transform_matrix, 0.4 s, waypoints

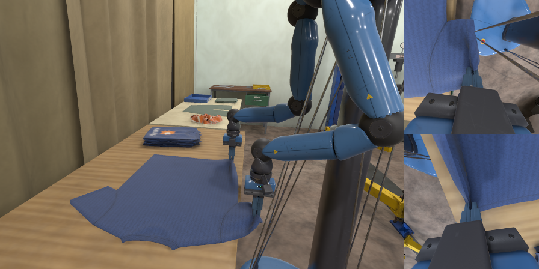R 326 -308 37, 1 1 -100, 100 6 1, 4. L 176 166 39, 1 1 -100, -100 -7 -1, 4. Base. Camera 183 944 535, 23 -93 -29, -97 -24 2
right matrix: -0.062 0.998 0.007 0.326 0.998 0.062 0.010 -0.308 0.009 0.008 -1.000 0.037; gripper: 0.004
left matrix: 0.067 -0.998 0.011 0.176 -0.998 -0.067 0.005 0.166 -0.005 -0.012 -1.000 0.039; gripper: 0.004
base: 0.000 0.000 0.000

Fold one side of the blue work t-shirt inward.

right matrix: -0.062 0.998 -0.001 0.331 0.998 0.062 0.009 -0.308 0.009 0.000 -1.000 0.034; gripper: 0.003
left matrix: 0.066 -0.998 0.003 0.181 -0.998 -0.066 0.005 0.167 -0.005 -0.003 -1.000 0.037; gripper: 0.003
base: -0.012 -0.001 0.000
